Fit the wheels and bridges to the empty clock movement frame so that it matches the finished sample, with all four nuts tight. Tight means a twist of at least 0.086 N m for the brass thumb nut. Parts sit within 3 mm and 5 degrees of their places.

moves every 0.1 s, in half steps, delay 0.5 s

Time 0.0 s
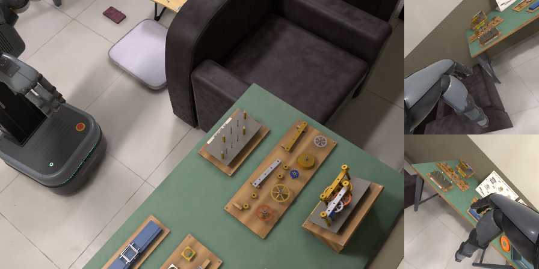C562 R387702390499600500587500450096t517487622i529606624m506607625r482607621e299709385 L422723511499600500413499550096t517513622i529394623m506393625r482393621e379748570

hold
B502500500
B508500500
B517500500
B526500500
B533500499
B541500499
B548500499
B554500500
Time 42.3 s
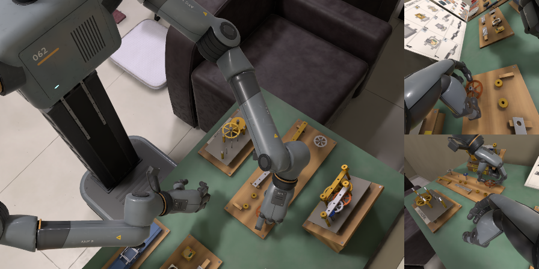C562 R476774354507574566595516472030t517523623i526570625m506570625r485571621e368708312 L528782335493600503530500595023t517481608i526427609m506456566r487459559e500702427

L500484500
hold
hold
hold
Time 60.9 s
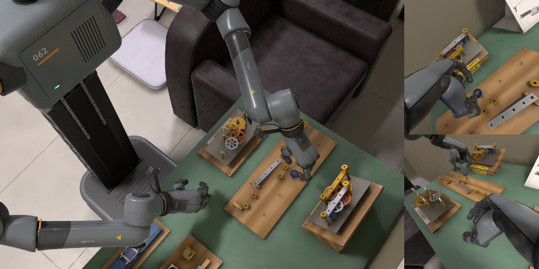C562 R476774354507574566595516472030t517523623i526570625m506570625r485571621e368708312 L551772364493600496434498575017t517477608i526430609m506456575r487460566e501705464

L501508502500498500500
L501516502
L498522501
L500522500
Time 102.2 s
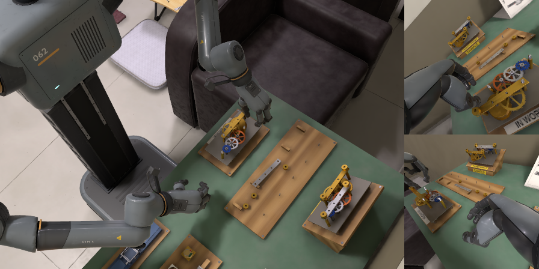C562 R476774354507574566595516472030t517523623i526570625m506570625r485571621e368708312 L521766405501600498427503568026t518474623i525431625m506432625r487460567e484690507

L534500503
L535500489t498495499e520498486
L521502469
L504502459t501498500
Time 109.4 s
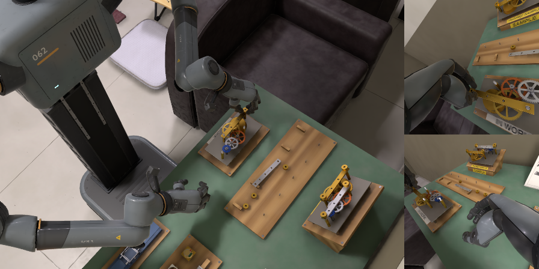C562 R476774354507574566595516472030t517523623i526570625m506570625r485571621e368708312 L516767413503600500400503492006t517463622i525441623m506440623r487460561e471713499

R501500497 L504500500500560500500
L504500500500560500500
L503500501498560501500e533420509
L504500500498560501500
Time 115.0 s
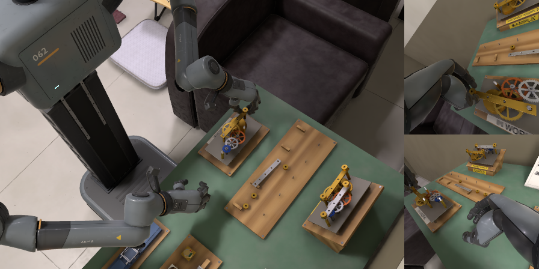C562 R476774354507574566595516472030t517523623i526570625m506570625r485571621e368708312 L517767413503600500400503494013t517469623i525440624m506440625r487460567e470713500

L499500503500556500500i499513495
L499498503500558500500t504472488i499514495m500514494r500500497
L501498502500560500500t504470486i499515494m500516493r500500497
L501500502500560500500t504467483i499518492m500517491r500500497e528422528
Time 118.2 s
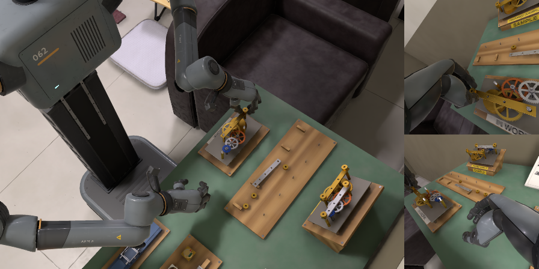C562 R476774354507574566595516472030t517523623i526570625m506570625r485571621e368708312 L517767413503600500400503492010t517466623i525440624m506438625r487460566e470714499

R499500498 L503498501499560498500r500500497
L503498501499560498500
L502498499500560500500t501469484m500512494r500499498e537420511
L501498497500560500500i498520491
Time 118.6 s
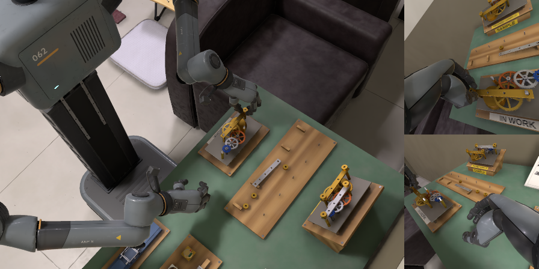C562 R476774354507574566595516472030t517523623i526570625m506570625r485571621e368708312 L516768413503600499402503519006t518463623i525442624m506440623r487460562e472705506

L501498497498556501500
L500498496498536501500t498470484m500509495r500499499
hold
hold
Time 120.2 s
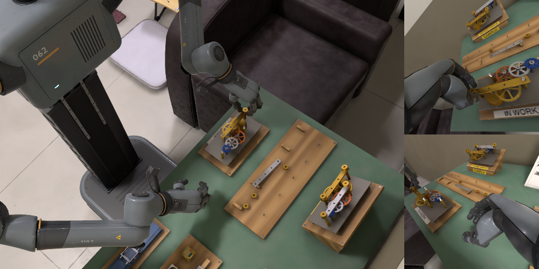C562 R476773354507574566595516472030t517523623i526570625m506570625r485571621e368708312 L517767414503600498405503530012t520467623i525437624m506440622r487458557e473701508

Lt502479494i499509497m500508496r500500498
L497500499500502500500t504467486i499515493m500514492r500500497
L498498501500522500500t505467484i499517492m500515492
L500498500500544500500t505468484i498519491m500516492r500500497
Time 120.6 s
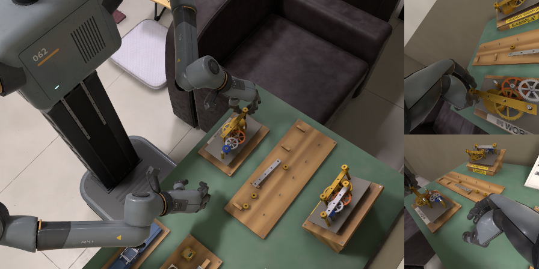C562 R476774354507574566595516472030t517523623i526570625m506570625r485571621e368708312 L517767413503600500400503494015t517471623i525439625m506439624r487459566e470713500

L500498500500556500500t505469485r500500497e522432545
R500500500 L500498500500560500500m500514493
L500498500500560500500i498520491r500500497
L499498498500560500500
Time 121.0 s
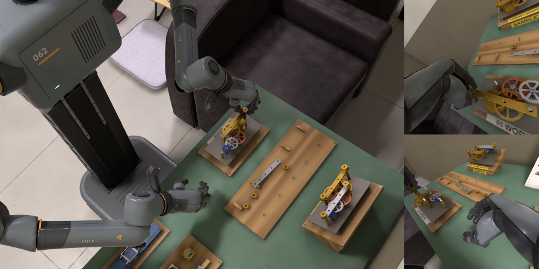C562 R476774354507574566595516472030t517523623i526570625m506570625r485571621e368708312 L517768413503600500400503493007t516465622i525441624m506442623r487459565e470714499

L499498498500558500500
L499498498498558501500t501468484m500512494r500499498e536422509
L499498498498560501500
R499500498 L497498499500554500500
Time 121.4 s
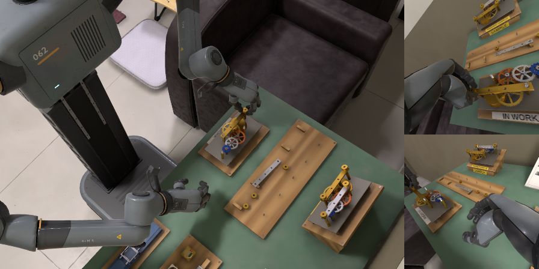C562 R476773354507574566595516472030t517523623i526570625m506570625r485571621e368708312 L517768414503600499405503530005t519464622i525441624m506445623r487459561e473701508

L496498498500534500500t498469484m500511494r500499499
hold
Lt497469484i498521491m500509495r500499499
hold
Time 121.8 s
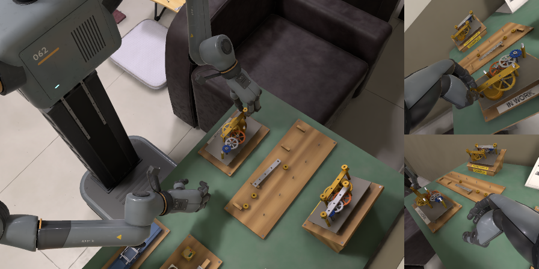C562 R476774354507574566595516472030t517523623i526570625m506570625r485571621e368708312 L517768414502600498426503568005t521464622i525441624m506445623r487459559e480685512

L495498496500498500500t499476490i499517494m500507497
L497498495500488500500t500492497i500506498m500503498
L497498495500474500500t502501500i500500499m500500499
L495498496498468501500t502501500i500499500m500499500
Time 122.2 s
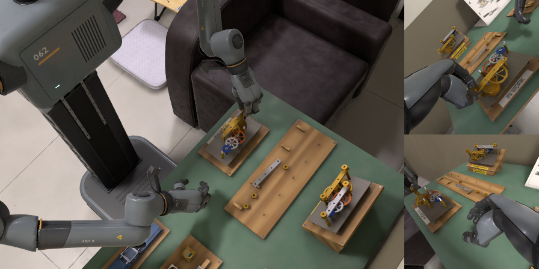C562 R477774354507574566595516472030t517523623i526570625m506570625r485571621e368708312 L517767414501600497446503584004t520464622i525440624m506447622r486458557e485675511

L495496496498468501500t501501500i500498500m500498500
L495490496500480500500t501501500i500498500m500498500
L495486496t500504500i500495500m500493500r500501502
L498484497t499505500m500492500r500502506
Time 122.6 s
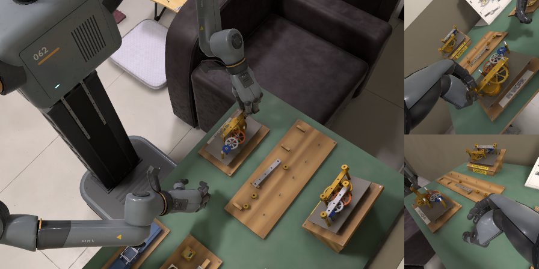C562 R476774354507574566595516472030t517523623i526570625m506570625r485571621e368708312 L517767414501600497444503582006t518465622i525439625m506446623r486457556e484677512

L500484500500498500500t498504500i500498500m500491500r500503507
Lt498502501m500496501r500502506
R501500502 Lr500500504
L501500502m500501501r500500503
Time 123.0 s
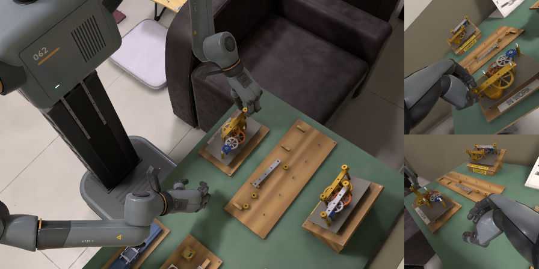C562 R476774354507574566595516472030t517523623i526570625m506570625r485571621e368708312 L517767414501600497429503570012t519468623i525437624m506442624r486457556e480683513

Lt499500500
L500498500
L500494500
L501488502
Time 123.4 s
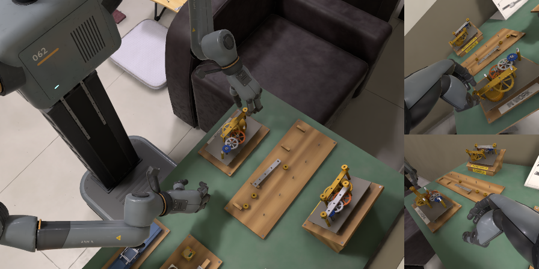C562 R476774354507574566595516472030t517523623i526570625m506570625r485571621e368708312 L516764413501600497428503569023t518472623i525434625m506433624r487460563e480681513

L501486502
L500488500
L499494498
hold
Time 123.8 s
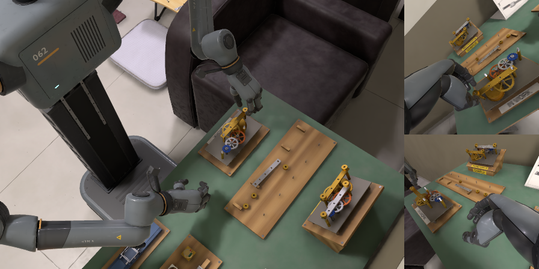C562 R476774354507574566595516472030t517523623i526570625m506570625r485571621e368708312 L516764414501600497428503569022t517473624i525434624m506434625r487460566e480681513

hold
hold
Lt500501500i500498501
Lt500509502i501488503m500508494
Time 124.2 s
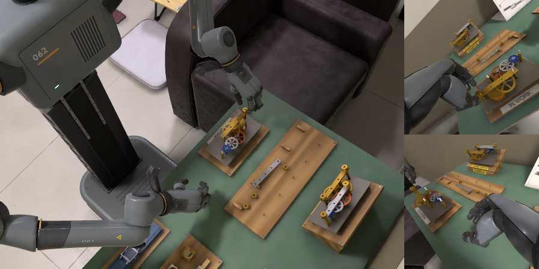C562 R476774354507574566595516472030t517523623i526570625m506570625r485571621e368708312 L517761414501600497428503569022t517473624i525434624m506434625r487460566e481679513

Lt500524502i503475502m500520477
Lt500533499i503470499m500522460
Lt500531496i502473496m500512465
Lm500501476
Lm500500489
Lm500500494
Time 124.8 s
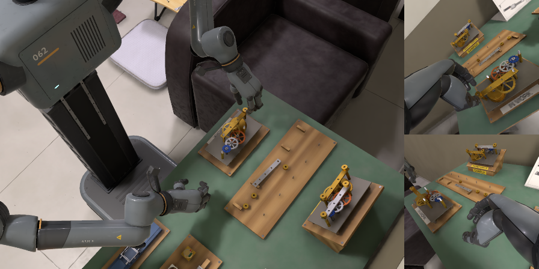C562 R476774354507574566595516472030t517523623i526570625m506570625r485571621e368708312 L517761414501600497428503569025t517475624i526430626m506436623r487460566e481679513

hold
hold
hold
hold
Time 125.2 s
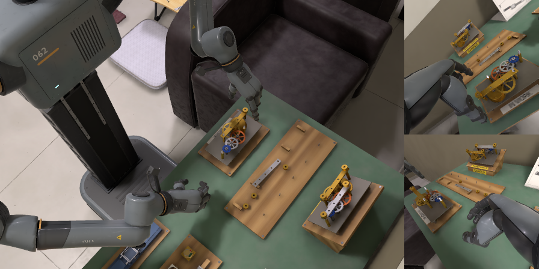C562 R476774354507574566595516472030t517523623i526570625m506570625r485571621e368708312 L517761414501600497428503569067t517510623i529397624m506456581r487460566e481679513

L502498496t500490502i499508502
L505498493t500484502i498514502
R499500498 L506498487500498500500t500483497i498516499
L507498480t500487493i499511496
L509498472501498502500t501488486i500510489
L512496465499496503500t500489487i499511485e522520478
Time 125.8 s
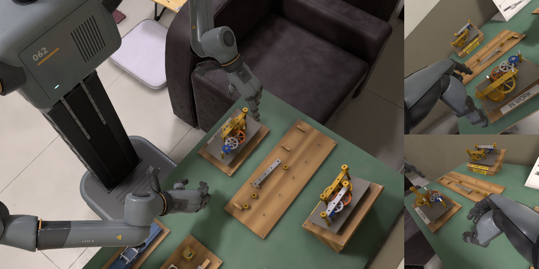C562 R476774354507574566595516472030t517523623i526570625m506570625r485571621e368708312 L517761414501600497428503569071t516513622i529395623m506456575r487460566e481679513

L515496461t500490491i499510488
L517496458499496503500t500490496i499510494
L518498452499496503500t500494499i499510499
L518500452499496503500i499505500
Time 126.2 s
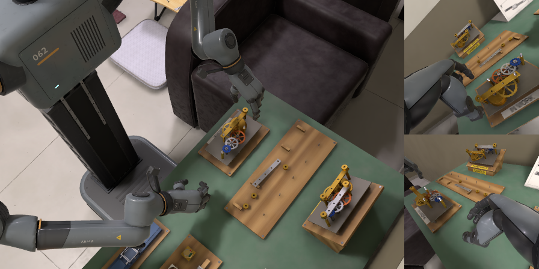C562 R476774354507574566595516472030t517523623i526570625m506570625r485571621e368708312 L518761411502600497427503569043t517494620i527412623m506456575r487460566e482681512

L518502455498496501500i499505500
L517506453498496501500t500499500
L517512453498494504500t500498500i500502500
L518514455t500497500
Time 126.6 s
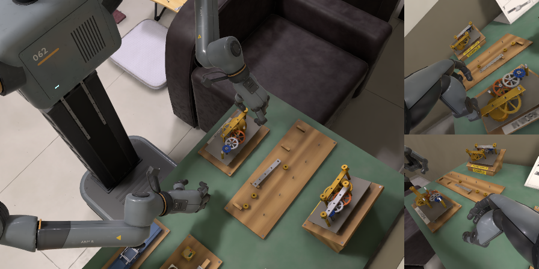C562 R476774354507574566595516472030t517523623i526570625m506570625r485571621e368708312 L521760403500600497425502567024t517481608i526426609m506456575r487460566e487687506

L514518457499496503500t501497499i500504499m500500499
L515522459498496501500t500499500i500500501
L515526461498496501500t500498499i500503499
L514528464498496501500t499500501i500498501
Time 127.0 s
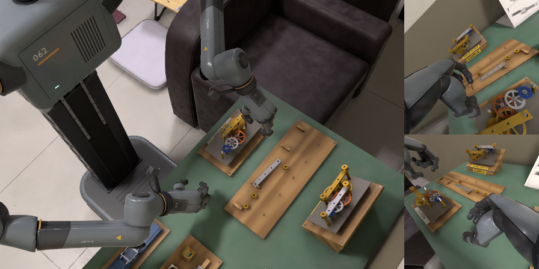C562 R476774354507574566595516472030t517523623i526570625m506570625r485571621e368708312 L525761393498600496423501564016t517477608i526433609m506456575r487460566e491695497

L513530462499494503500
L514532464t500500501
L513530467498496501500i500499500
L511526471497496502500
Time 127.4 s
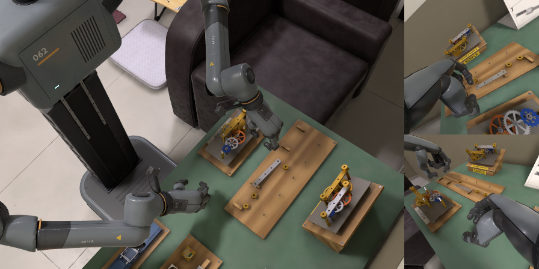C562 R476774354507574566595516472030t517523623i526570625m506570625r485571621e368708312 L528765383496600495421500561012t518474607i526436608m506456575r487460566e493703488

L508522479e501510474
L505522485e502506480
L504522491500498500500
L503518494
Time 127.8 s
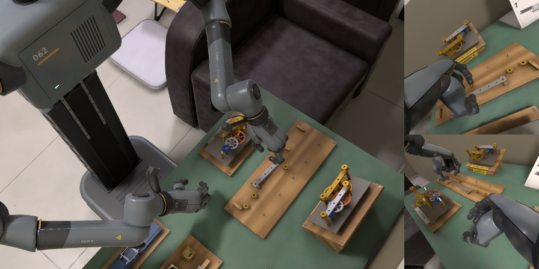C562 R476774354507574566595516472030t517523623i526570625m506570625r485571621e368708312 L531772375494600495419498559012t517474608i526434609m506456574r487460566e493709479

L501514497
L500510500
hold
hold
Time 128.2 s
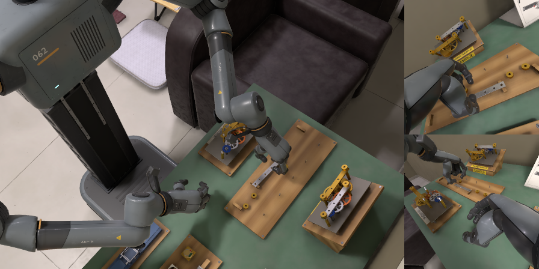C562 R476774354507574566595516472030t517523623i526570625m506570625r485571621e368708312 L533777370493600494418498557012t517473608i526434609m506456574r487460566e493712473

hold
L500508500
L500516500
L498522501
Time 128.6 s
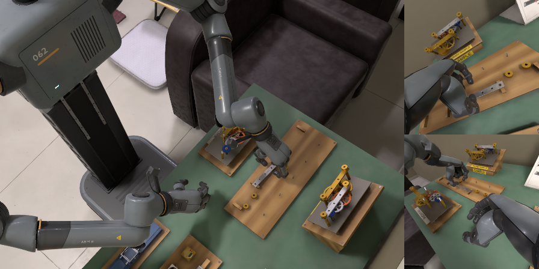C562 R476774354507574566595516472030t517523623i526570625m506570625r485571621e368708312 L534781369493600494418498557012t517473608i526434609m506456574r487460566e493713471

L498522501
L500520500
L500512500
L500506500
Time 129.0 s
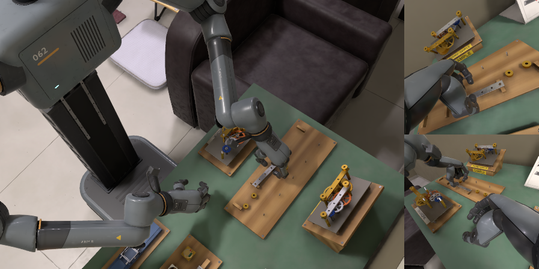C562 R476774354507574566595516472030t517523623i526570625m506570625r485571621e368708312 L534782369493600494418498557012t517473608i526434609m506456574r487460566e492714471

L500502500
hold
Lt500497500i500503500
Lt500495500i499505500
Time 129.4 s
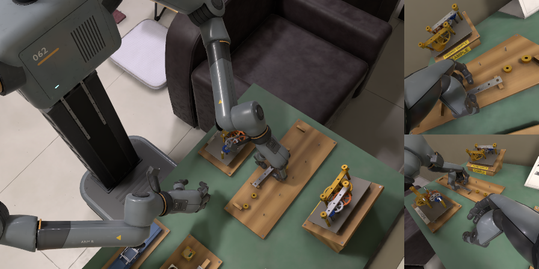C562 R476774354507574566595516472030t517523623i526570625m506570625r485571621e368708312 L534786369493600494418498557012t517473608i526434609m506456574r487460566e491715470

Li500505500
Li499505500
Li499505500
Lt500499500i499505500
Lt500498500i500505500
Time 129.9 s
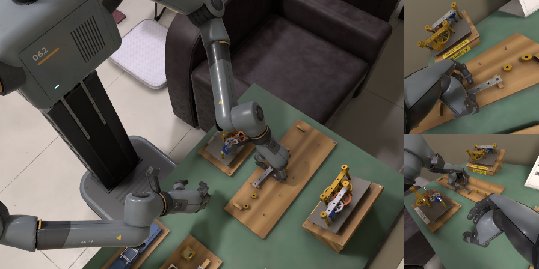C562 R476774354507574566595516472030t517523623i526570625m506570625r485571621e368708312 L534787369493600494418498557010t517472608i526435609m506456574r487460566e491716470

Lt500499500i500501500
Lt501497498i500503498
Li500504497m500500498r500499498
Lt501496498i500505497m500500497
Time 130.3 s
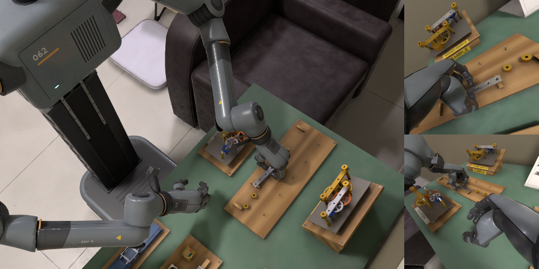C562 R476774354507574566595516472030t517523623i526570625m506570625r485571621e368708312 L534787369493600494418498557003t517468608i525442609m506456574r487460566e491716470

Lm500500497r500500497
Lt500495498i499506497m500500497r500500497
Lt500494498m500500497r500500497
Li500507497m500500497
Lt501493497m500500497r500499498
L500496500t501492497i499508496r500499498
L500492500
